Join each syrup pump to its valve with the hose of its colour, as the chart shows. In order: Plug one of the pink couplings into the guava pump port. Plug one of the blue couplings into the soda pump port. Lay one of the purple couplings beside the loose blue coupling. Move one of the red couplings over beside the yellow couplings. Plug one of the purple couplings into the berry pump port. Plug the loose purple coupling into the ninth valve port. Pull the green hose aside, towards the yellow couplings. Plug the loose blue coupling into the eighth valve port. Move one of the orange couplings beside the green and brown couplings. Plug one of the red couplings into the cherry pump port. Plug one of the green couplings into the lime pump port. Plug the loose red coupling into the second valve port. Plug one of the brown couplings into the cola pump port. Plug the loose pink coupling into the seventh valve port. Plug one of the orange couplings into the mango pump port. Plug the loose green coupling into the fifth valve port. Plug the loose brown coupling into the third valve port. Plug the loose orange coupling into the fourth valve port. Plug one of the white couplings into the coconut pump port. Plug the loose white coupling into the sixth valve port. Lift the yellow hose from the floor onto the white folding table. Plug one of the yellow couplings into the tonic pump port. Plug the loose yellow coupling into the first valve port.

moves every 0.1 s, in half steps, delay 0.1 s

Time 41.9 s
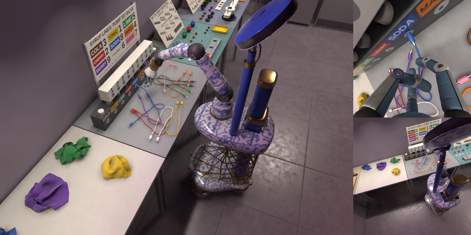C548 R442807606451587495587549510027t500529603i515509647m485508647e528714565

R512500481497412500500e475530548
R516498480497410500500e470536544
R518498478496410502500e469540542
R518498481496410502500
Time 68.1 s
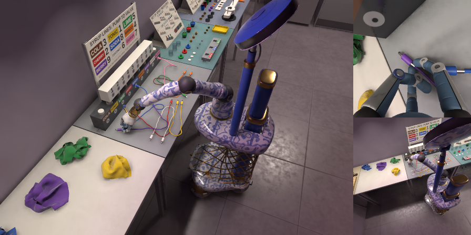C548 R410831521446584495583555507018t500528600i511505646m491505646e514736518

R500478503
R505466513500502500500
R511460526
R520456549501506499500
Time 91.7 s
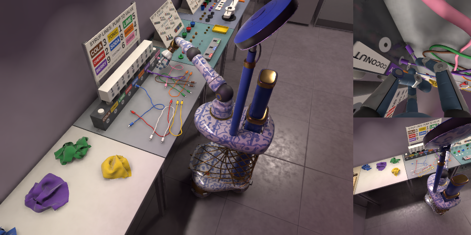C548 R462817668436567462554503416026t500528602i515508647m485508646e528756617

R488514492
R491508495
R494504497
hold
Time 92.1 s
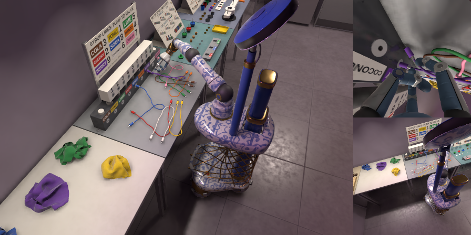C548 R459820666436567462554504416026t500528602i515508647m485508646e526757616

hold
hold
R496504499
R493508496499500501500
R487512493
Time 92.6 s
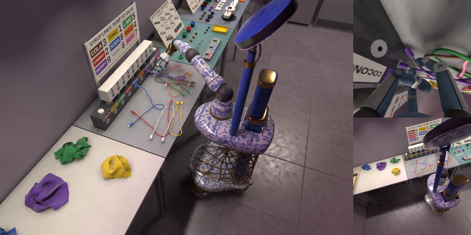C548 R458821666436567462554504416026t500528602i515508647m485508646e526757616

R484516491
R484518491
R486516492
R490510496
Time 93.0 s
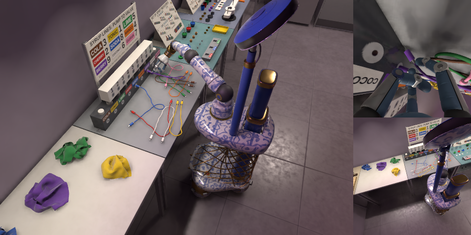C548 R455824664436567462554503416026t500528602i515508647m485508646e525759616

R493506496
hold
hold
hold
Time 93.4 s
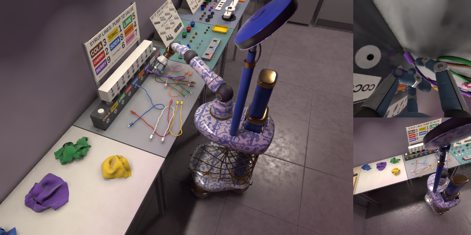C548 R454826664436567462554504416026t500528602i515508647m485508646e524760616

Ri487493494m513493494
Rm513493495
Ri487493495m513493495
Ri487494494m513494494
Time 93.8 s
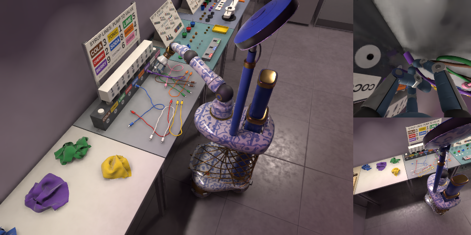C548 R454826663436567462554503416017t500528602i510505645m491504644e524760616

hold
Ri487494493
Rt500500499m511498495
hold
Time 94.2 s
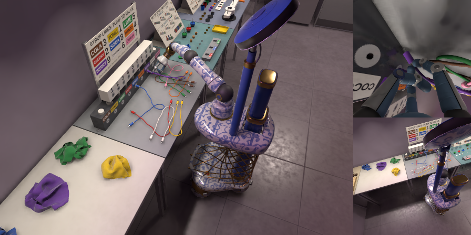C548 R454825663436567462554503416016t500528602i510504646m492502644e524760616

Rm511499495
hold
hold
hold
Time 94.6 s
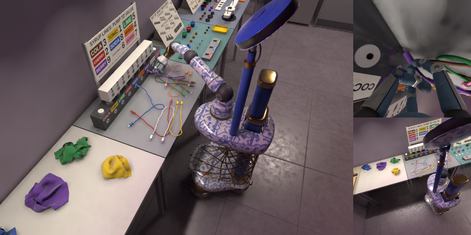C548 R454826663436567462554503416016t500528601i510504646m492502645e524760616

R500500503
R504498504
R509492505501500501500
R514486508504500498500e498488493
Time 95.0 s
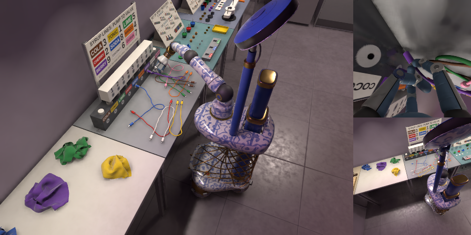C548 R455825664436567462554503416015t500528601i509503645m492502644e524760616

R520478511510500495500
R522470512518498489500
R522460512531494485500
R520456513542492482500
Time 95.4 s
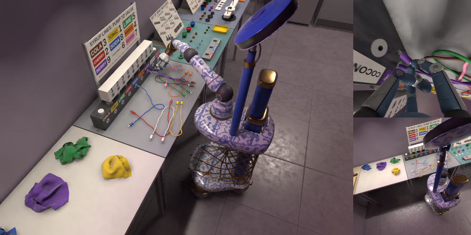C548 R459820667440574468555509417013t500528601i508502645m492501644e524755613

R519454512553490481500
R517456508560486482500
R514464502559484487500
R513472501555484491500
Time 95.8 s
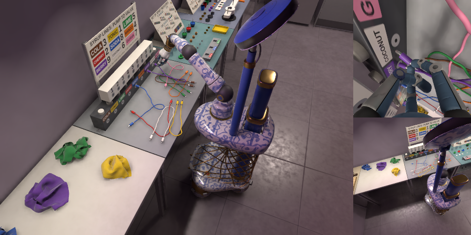C548 R463812669451587495564532430013t500528601i508501644m492501645e520740600

R509482503542486493500
R506488500528490496500e496476461
hold
R500498500504500498500
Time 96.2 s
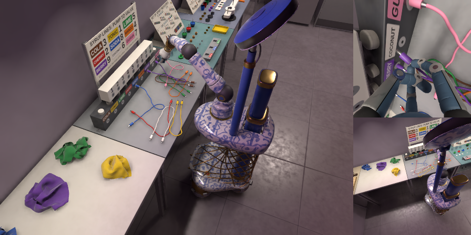C548 R465808670453587514570546446014t500528601i508501644m492501645e519730588

R500500500501500499500
hold
hold
R503510503503510500500
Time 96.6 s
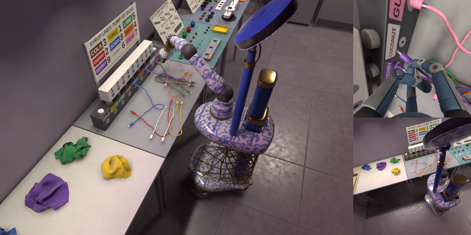C548 R465808670454587515571547446014t500528601i508501644m492501645e519730587

R503522506508522500500
R503538508515538498500
R506552511518550495500
R506560511518550495500
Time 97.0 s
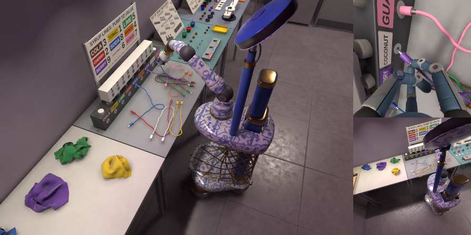C548 R465814672459586530559550437013t500528601i508501644m492501645e517730583

R505556510515540495500
R503548506510524495500
R501540501506510497500
R501532501
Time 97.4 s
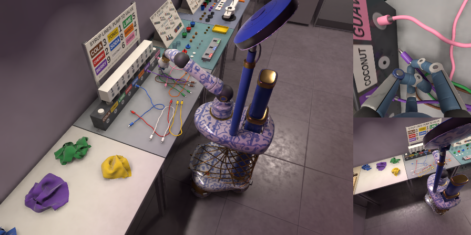C548 R466826674471584546544554429013t500528601i508502644m492501644e507738576

R501524501
R500516500
R501508499
hold
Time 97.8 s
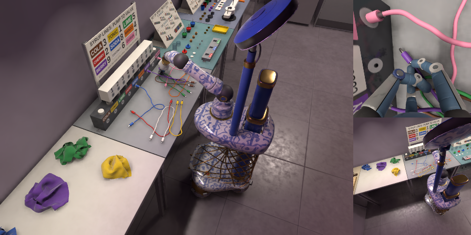C548 R467830674471584546544554429013t500528601i508502645m492501644e507739577

R500500500
hold
hold
Ri506503500m493504500
Ri508505499m492505499
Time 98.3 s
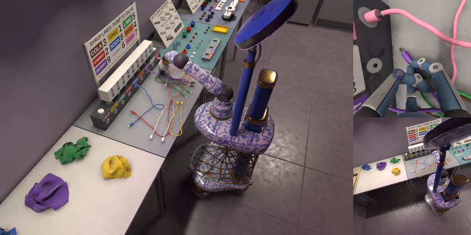C548 R467830674471584546544554429013t500528601i508502645m492501644e507739577

Rt500500501
Ri508505500m491505500
Ri503502501m496503501
Ri500502502m499503502
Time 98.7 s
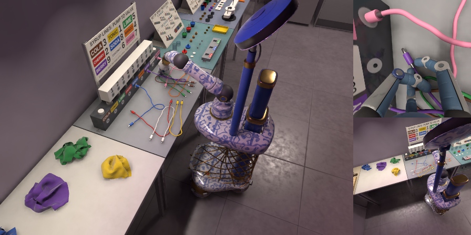C548 R467830674471584546544555429025t500528602i515506643m485505643e507739577

Rt500500498m502502502
Rm502501502
Ri499500501
hold
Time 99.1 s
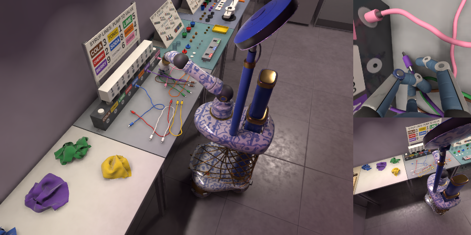C548 R467830674471584546544555429027t500528601i516508645m484508645e507739577

hold
R497498500496506499500t500500501
R496496499493512496500t500500502
R493496499488518495500
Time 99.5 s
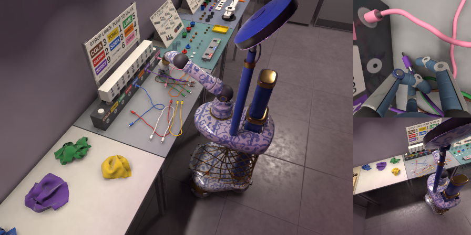C548 R466830674472584546543554428027t500528600i515508646m484508646e506740577

R493494499486524492500
R493494499486522492500
R494496497491516495500
R500498500496508499500
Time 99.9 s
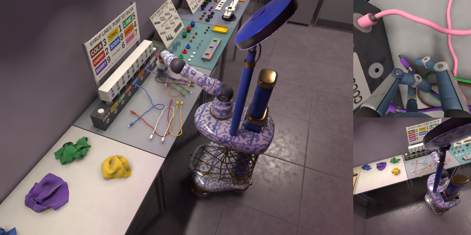C548 R465829674483590541535544417027t500528602i515508646m484508646e502747575

hold
hold
hold
Ri491495499m508496500
